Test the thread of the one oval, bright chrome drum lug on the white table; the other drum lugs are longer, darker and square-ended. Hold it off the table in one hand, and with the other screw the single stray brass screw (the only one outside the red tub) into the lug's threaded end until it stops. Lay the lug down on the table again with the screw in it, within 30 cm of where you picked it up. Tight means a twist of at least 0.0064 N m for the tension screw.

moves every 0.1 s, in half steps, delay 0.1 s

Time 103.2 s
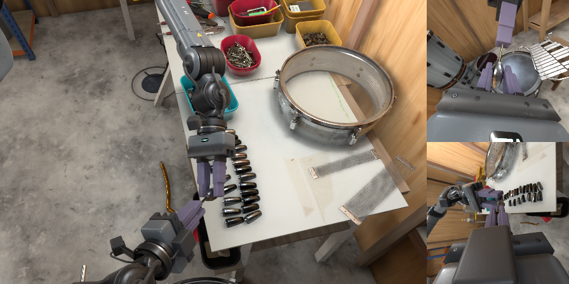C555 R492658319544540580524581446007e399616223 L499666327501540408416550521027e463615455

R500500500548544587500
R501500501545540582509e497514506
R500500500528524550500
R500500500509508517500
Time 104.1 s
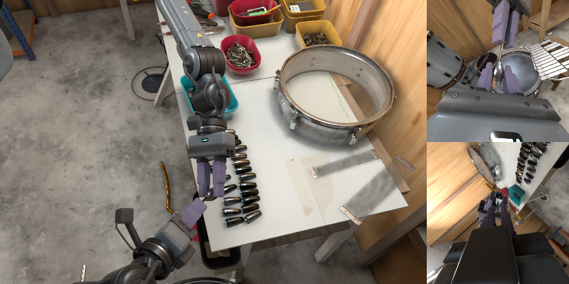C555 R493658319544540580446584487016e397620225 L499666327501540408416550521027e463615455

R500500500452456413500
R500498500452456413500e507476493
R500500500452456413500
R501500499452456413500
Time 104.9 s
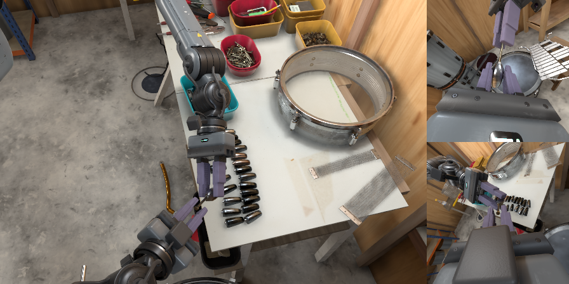C555 R493659319543540581574534443016e400612223 L499666327501540408416550521027e463615455

R500500500452456413500e508478497
R500500500452456413500
R500500500452456413500
R500500500452456413500
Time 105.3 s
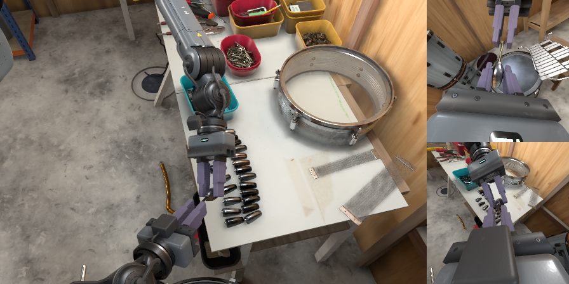C555 R493658319544540580587460473016e402608222 L499666327501540408416550521027e463615455

R500500500452456413500e510476498
R500500500452456413500
R500500500452456413500
R500500500452456413500
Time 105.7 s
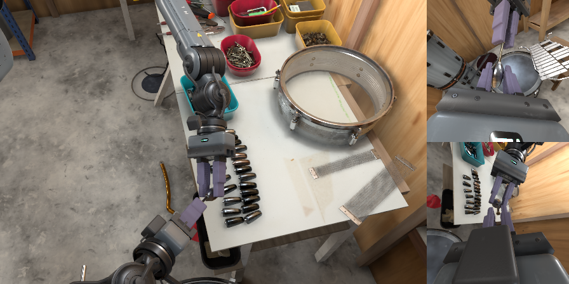C555 R493658319544540580543412521016e404603222 L499666327501540408416550521027e463615455

R500500500452456413500
R500500500452458413500e510478501
R500500500454456414500
R500500500454456414500
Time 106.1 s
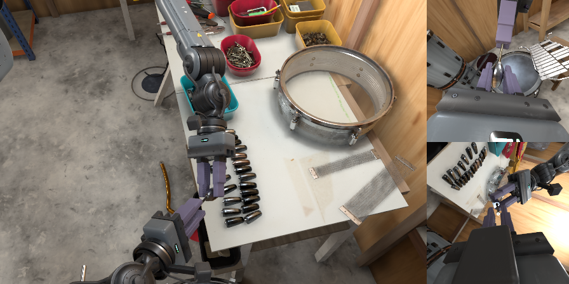C555 R492658319544541580470423556016e405599222 L499666327501540408416550521027e463615455

R500500500454456411500
R500500500454456411500e511476502
R500500500452456413500
R500500500452456413500
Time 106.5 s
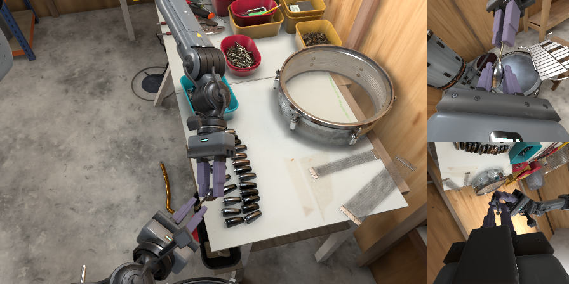C555 R492659319544540581417484553016e408595222 L499666327501540408416550521027e463615455

R500500500452458413500
R500500500452458413500
R500498500452456413500
R500500500455458418500e514476508
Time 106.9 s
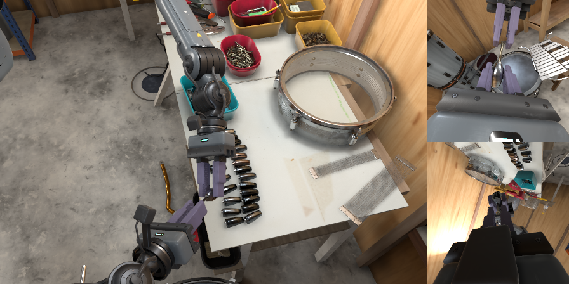C555 R492658319544540580419556516016e410591223 L499666327501540408416550521027e463615455

R500500500472474450500
R500500500491492483500
hold
R500500500501500501497
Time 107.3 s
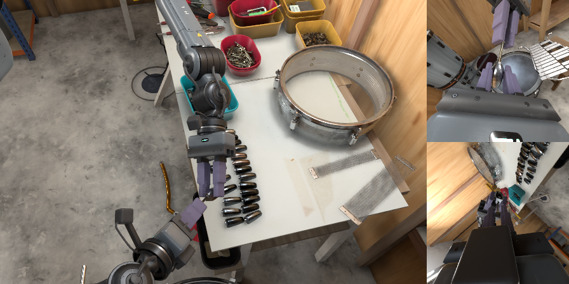C555 R492658319544540580447584487016e412587224 L499666327501540408416550521027e463615455

hold
hold
hold
R500500500500500500497
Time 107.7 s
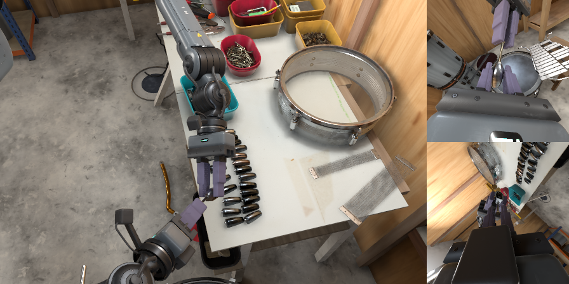C555 R492658319544540581447584487014e412588224 L499666327501540408416550521027e463615455

hold
R500500500500500500497
hold
hold
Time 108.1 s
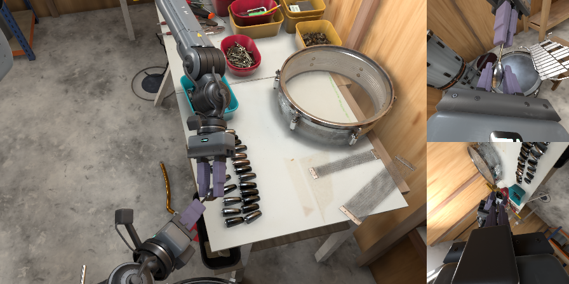C555 R492658319544540581447584487007e412588224 L499666327501540408416550521027e463615455

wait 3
R500500500520520537500
R500500500540538575500
R500502500546542586500
R500500500548542587500e488520495
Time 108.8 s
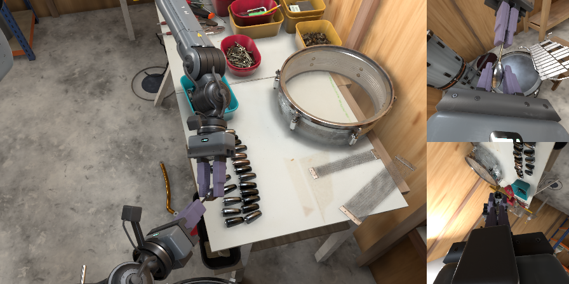C555 R492658319544540580425566508007e410590223 L499666327501540408416550521027e463615455

R500500500548544587500
R500500500548544587500
R499500501548544587500e490518496
R500500500548544587500
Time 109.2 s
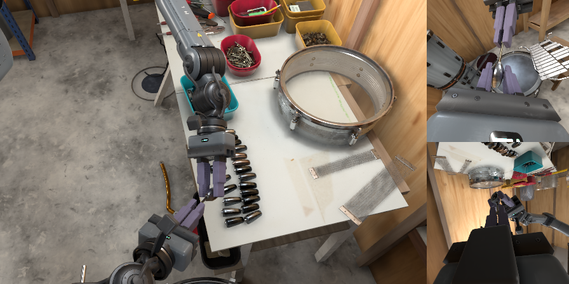C555 R493658319544540580413497549007e408595222 L499666327501540408416550521027e463615455

R500500500548544587500
R500500500548544587500
R500500500548542587500e494514500
R500500500548542587500
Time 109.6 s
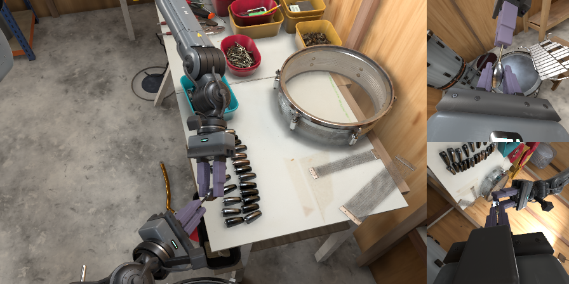C555 R493658319544540580467424556007e405600222 L499666327501540408416550521027e463615455

R500500500548544587500
R499502501548544587500
R500500500548544587500e494514500
R500500500548544587500
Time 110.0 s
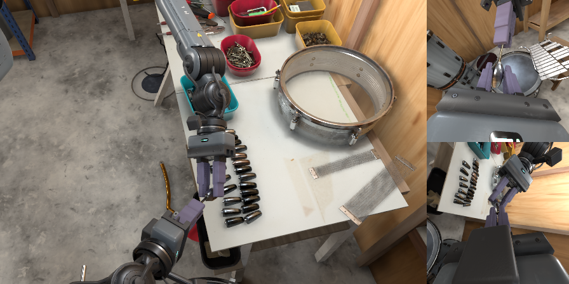C555 R492659319544540580531409528007e403604222 L499666327501540408416550521027e463615455

R500500500548542587500
R499500501548542587500
R501500501548544587500
R500500500548544587500e494516503
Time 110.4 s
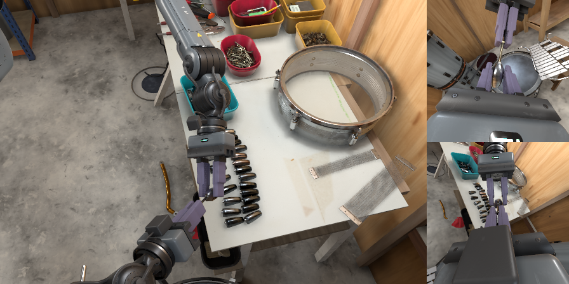C555 R493658319544540580584449480007e402608222 L499666327501540408416550521027e463615455

R500500500548544587500
R500500500548544587500
R499500501548542587500
R500500500548542587500e497512503
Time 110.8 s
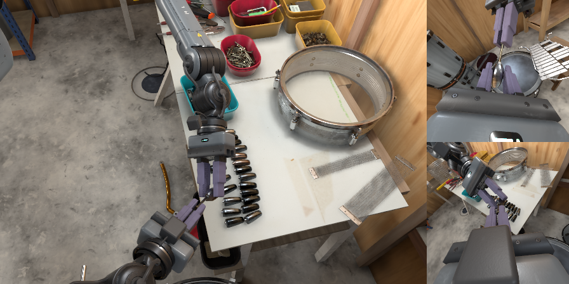C555 R493659319544540580576531443007e400613223 L499666327501540408416550521027e463615455

R500500500548544587500
R500500500548544587500
R500500500548544587500
R501500501548544587500
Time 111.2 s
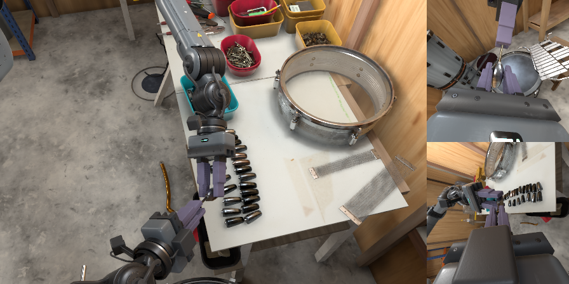C555 R492658319544540580524581446007e399616223 L499666327501540408416550521027e463615455

R501500501548544587500e495516506
R499500501546540580508
R500500500528524550500
R500502500509508517500
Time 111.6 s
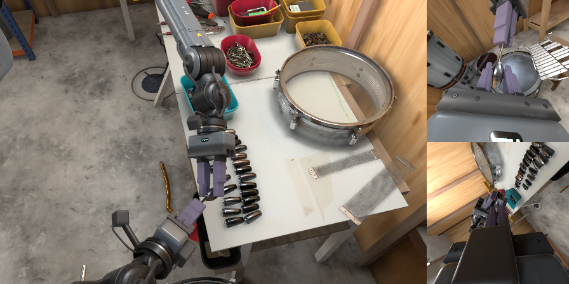C555 R493658319544540580454587482007e397620225 L499666327501540408416550521027e463615455

hold
hold
hold
R500498500
hold
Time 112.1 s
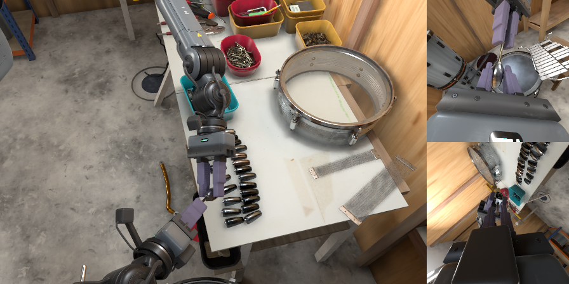C555 R493659319544540580447584487015e397621225 L499666327501540408416550521027e463615455

hold
hold
R500500500483484468500
R500500500466468439500
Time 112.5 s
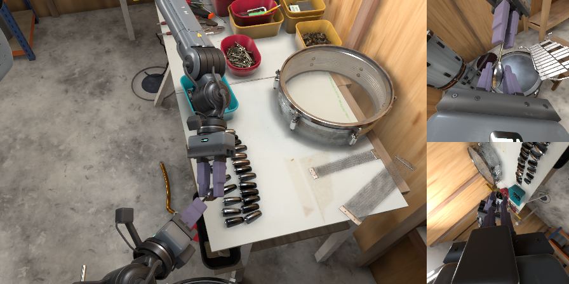C555 R493658319544540580450585485015e397621225 L499666327501540408416550521027e463615455

R500500500462464429500e507480493
R500500500460464428500
R500500500460464428500
R500500500465466432500
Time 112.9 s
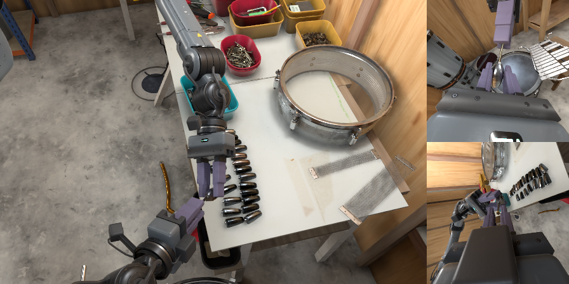C555 R493658319544540580508587452015e398617224 L499666327501540408416550521027e463615455

R500500500478480458500
R500500500492494485500
hold
R500502500499500501497
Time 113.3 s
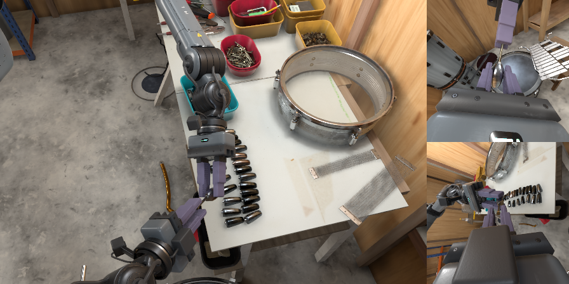C555 R493658319544540580536574443015e399616223 L499666327501540408416550521027e463615455

hold
hold
hold
hold
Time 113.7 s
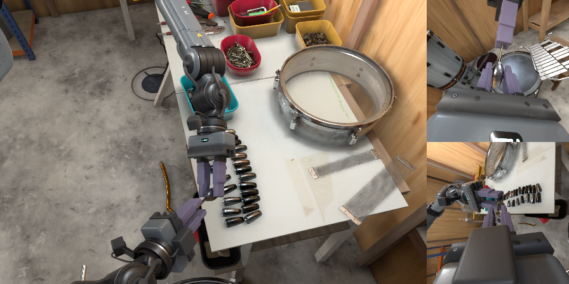C555 R493659319544541580536574443013e399616223 L499666327501540408416550521027e463615455

R500500500500500500497
hold
R500500500500500500497
hold
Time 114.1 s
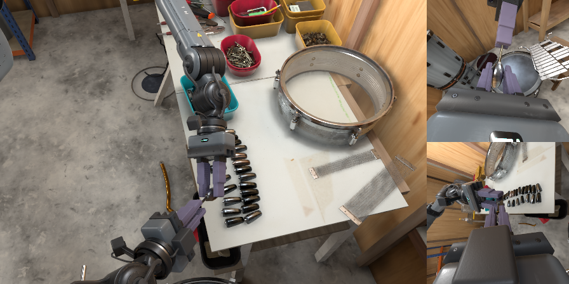C555 R493659319544541580536574443007e399616223 L499666327501540408416550521027e463615455

hold
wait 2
R500500500514510521500
R500500500524522541500e497504500
R500500500526524548500
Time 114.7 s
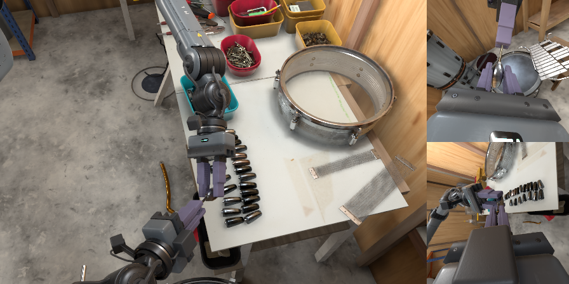C555 R493659319544540581524581447007e399616224 L499666327501540408416550521027e463615455

R500498500525522547500
R500500500515514528500
hold
R500500500501500501500
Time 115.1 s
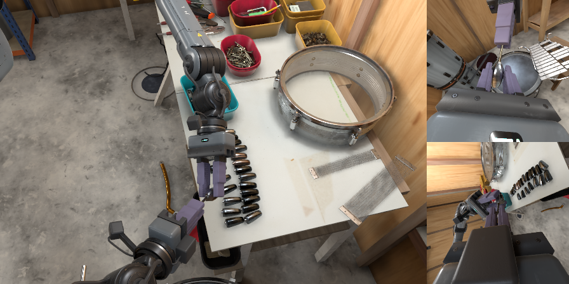C555 R493659319544540580495590457008e398617224 L499666327501540408416550521027e463615455

hold
hold
R500500500500500500522
hold
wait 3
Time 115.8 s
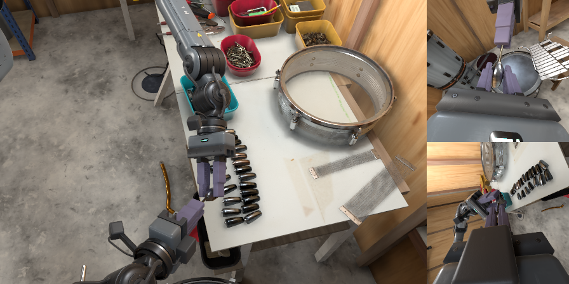C555 R493659319544540581495590458008e398617224 L499666327501540408416550521027e463615455

hold
hold
hold
R497496494 L503502503
R494494489 L505504507
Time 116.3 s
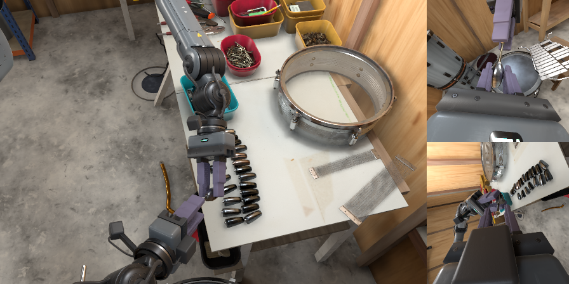C555 R493659319544540581495591458030e398617224 L499666327501540408416550521027e463615455

R488490481 L508508515501498501500
R485488472 L512514525503492503500
R483484468 L520522535503484508500
R482482467 L527528544506476514500
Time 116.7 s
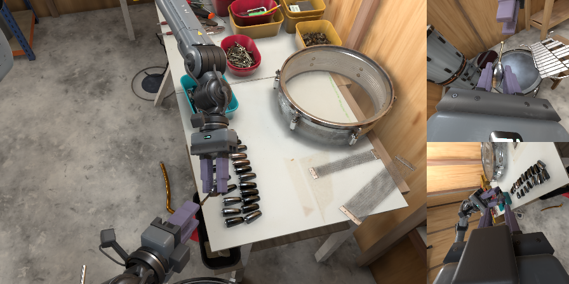C555 R490656314544540581495590458030e395615222 L501668331504541409414548518027e462615457

R482484467 L533532552508466518500
R483486471 L535538557508458521500
R486488474 L534540558507456522500
R489488479 L537540561507454522500
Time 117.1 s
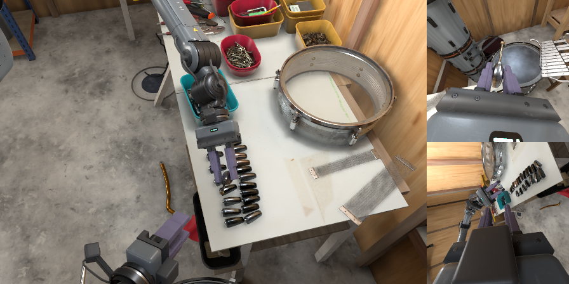C555 R486653307544540580495590458030e389612218 L509676343522548415406534496027e457616463

R489488482 L538540562507452522500
R492492482 L535540562505452524500
R494494483 L534540561504452522500
R494494486 L535540562504452520500
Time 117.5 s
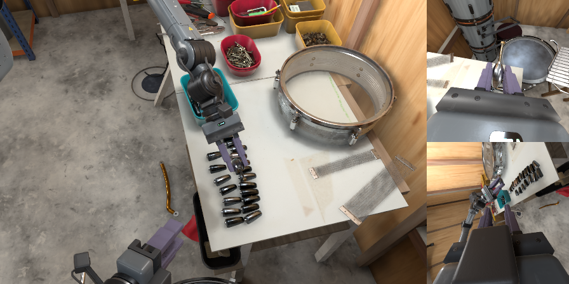C555 R484650303544540581495590458030e385609216 L517685357541557429409518462027e452618467

R494494492 L534540564504450520500
R497496494 L531540564501450520500
L534540564499450518500
R500500500 L534540564501448517500
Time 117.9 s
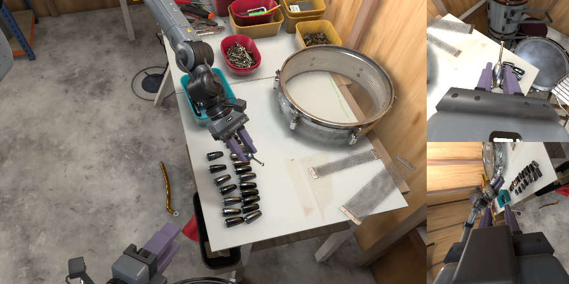C555 R483649301544540581495590458030e383608215 L524694372555566448428506431027e449620468

L531540564501448517500e504508490
L530540565502448515500
L531538567502448515500
L528538564501446514500
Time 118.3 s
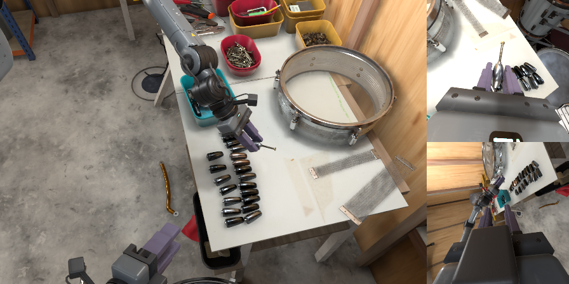C555 R483649301544540581495591458030e383608215 L531703386562574473461499408027e450622467

L528540564500446511500
L528540564502448510500
L528538564502448510500
L525540561503450508500
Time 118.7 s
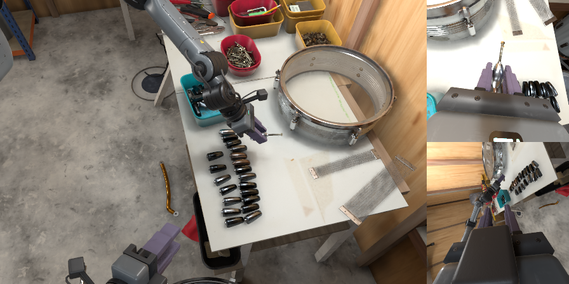C555 R483649301544540581495590458030e383608215 L538712401561579499502497400027e451627461

L519544550503458506500
L513548536502468504500
L508550524501482501500
L503550511501492501500
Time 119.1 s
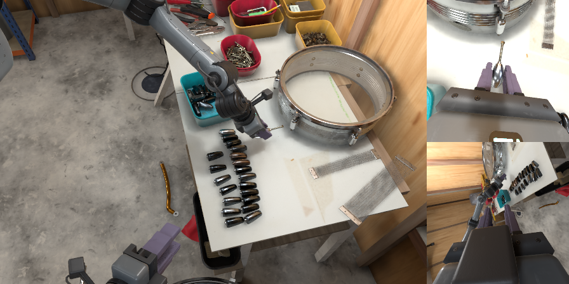C555 R483649301544540581495590458030e383608215 L542723411555582517531499405027e453633452

L502546504
L500536500
L500524500
L500516500
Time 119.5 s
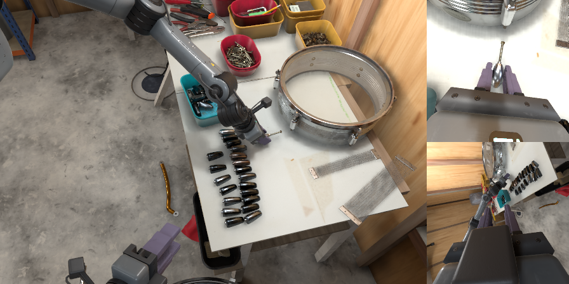C555 R483649301544540581495590458030e383608215 L542732412554582519532500405027e453637447

L500508500
hold
L500502500
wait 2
L500502500500498500524
hold
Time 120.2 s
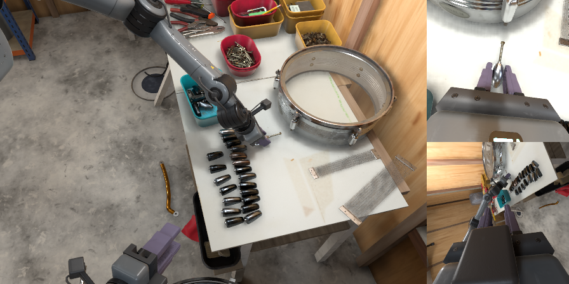C555 R483649301544540581495590458030e383608215 L542733412554582519532500405027e453637445

hold
hold
hold
hold
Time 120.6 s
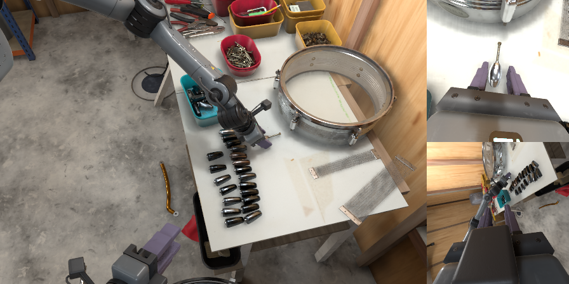C555 R483649301544540581495590458030e383608215 L542733411554582519533500406049e453638445

L499496504
L497490503
L497474500
L497458500
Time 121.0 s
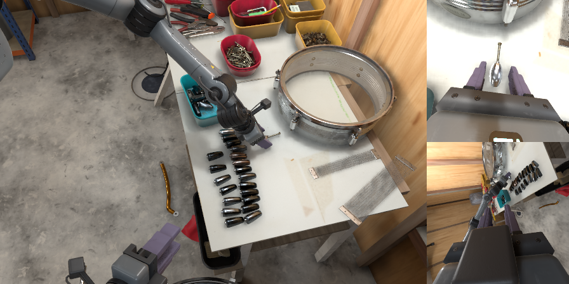C555 R483649301544540581495591458030e383608215 L542732412554582519533500406051e453637446

L489444500
L475432501
L458424502
L446416502
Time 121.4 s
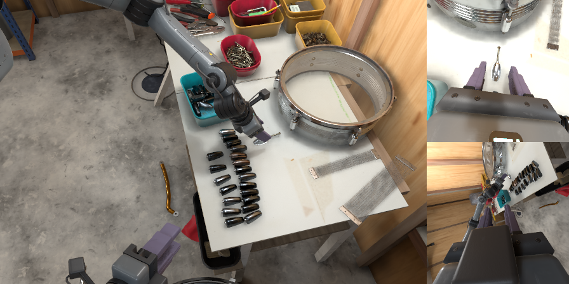C555 R483649301544540581495591458030e383608215 L539720412554582519533500406051e451634454

L442416501
L445424501
L455440499
L469458501
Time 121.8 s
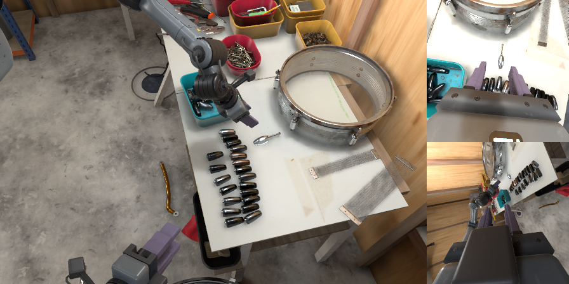C555 R483649301544540581495591458030e383608215 L527702412555582519533500406051e446630464

L483478501500500500500
L494494500
hold
hold
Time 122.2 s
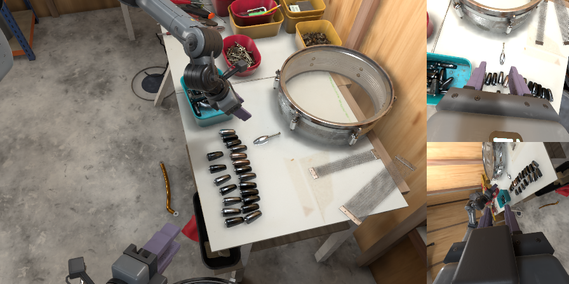C555 R483649301544540581495591458030e383608215 L522696412555582519533500406051e444630466

hold
L500500500
hold
hold
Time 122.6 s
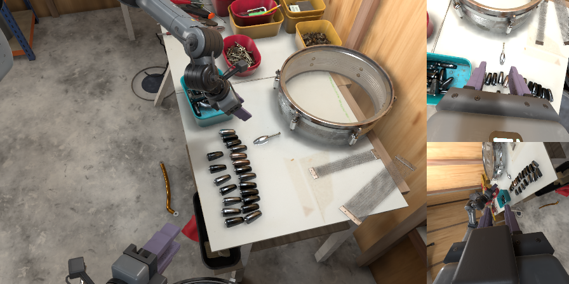C555 R483649301544540581495590458030e383608215 L522696412555582519533500406051e444630466

hold
hold
hold
hold
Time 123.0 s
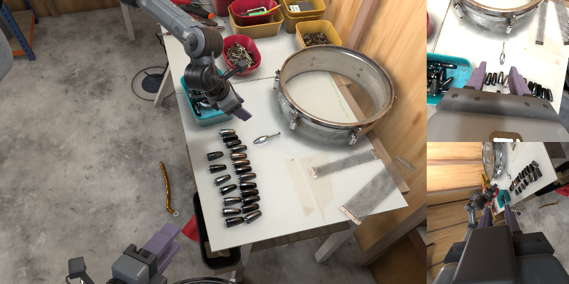C555 R483649301544540581495590458030e383608215 L522696412555582519533500406051e444630466

hold
hold
hold
hold
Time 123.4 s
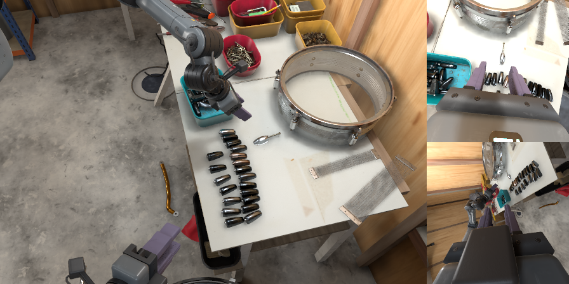C555 R483649301544540581495590458030e383608215 L522696412554582519533500406051e444630466

hold
hold
hold
hold
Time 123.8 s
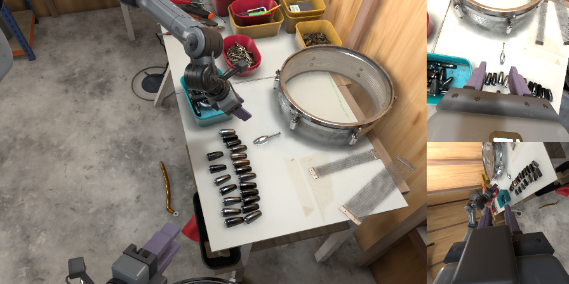C555 R483649301544540581495590458030e383608215 L522696412554582519533500406051e444630466

done
